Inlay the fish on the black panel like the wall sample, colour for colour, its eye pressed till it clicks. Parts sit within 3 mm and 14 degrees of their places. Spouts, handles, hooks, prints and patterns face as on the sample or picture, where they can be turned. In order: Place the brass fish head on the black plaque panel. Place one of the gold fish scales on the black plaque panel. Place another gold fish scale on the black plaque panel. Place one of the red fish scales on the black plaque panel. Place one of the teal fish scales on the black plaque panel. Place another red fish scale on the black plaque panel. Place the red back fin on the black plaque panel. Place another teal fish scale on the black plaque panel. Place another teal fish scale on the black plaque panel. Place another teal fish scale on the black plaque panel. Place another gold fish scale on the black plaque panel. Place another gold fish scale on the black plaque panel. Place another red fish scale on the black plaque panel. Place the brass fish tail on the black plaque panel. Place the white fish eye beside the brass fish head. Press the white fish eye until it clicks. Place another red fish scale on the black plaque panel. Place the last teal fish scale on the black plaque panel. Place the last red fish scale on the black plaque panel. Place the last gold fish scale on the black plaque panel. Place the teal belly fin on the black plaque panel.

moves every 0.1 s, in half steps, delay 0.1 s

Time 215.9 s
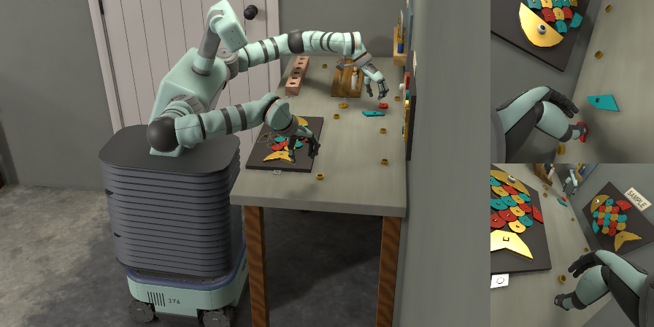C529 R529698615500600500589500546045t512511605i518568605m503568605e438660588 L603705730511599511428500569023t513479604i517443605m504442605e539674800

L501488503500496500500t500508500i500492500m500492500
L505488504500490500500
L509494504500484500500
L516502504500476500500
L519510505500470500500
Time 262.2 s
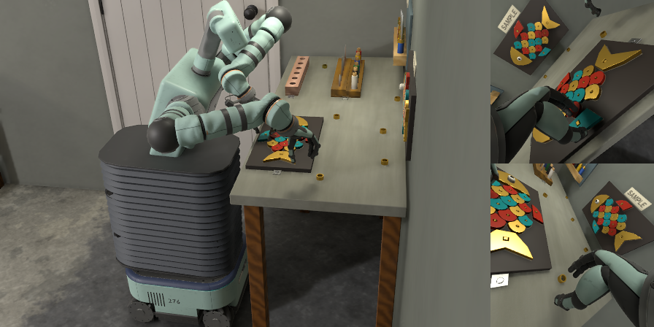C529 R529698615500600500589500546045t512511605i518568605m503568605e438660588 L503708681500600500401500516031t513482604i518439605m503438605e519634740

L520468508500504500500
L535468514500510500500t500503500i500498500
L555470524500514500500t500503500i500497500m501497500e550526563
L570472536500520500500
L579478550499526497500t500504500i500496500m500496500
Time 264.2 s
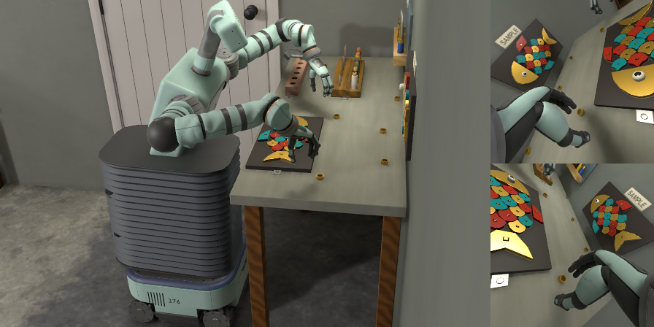C529 R529698615500600500589500546045t512511605i518568605m503568605e438660588 L554697728500600500439500579045t512490604i518432605m503432605e528667818

L497498501
hold
hold
hold
hold
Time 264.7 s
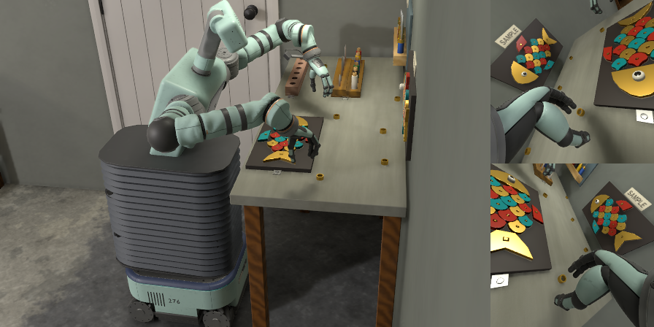C529 R529698616500600500589500546045t512511605i518568605m503568605e438660588 L554697728500600500439500579045t512490604i518432605m503432605e528667818

hold
hold
hold
hold
hold
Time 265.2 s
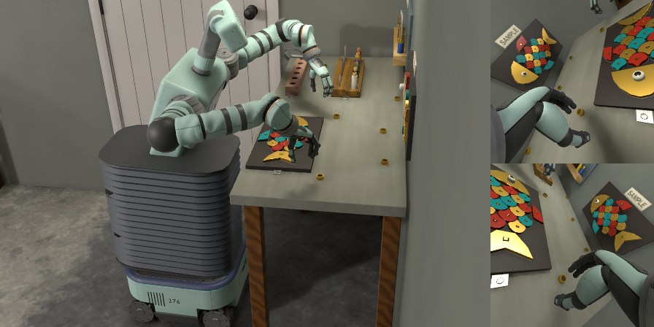C529 R529698616500600500589500546045t512511605i518568605m503568605e438660588 L554697728500600500439500579045t512490604i518432605m503432605e528667818

done
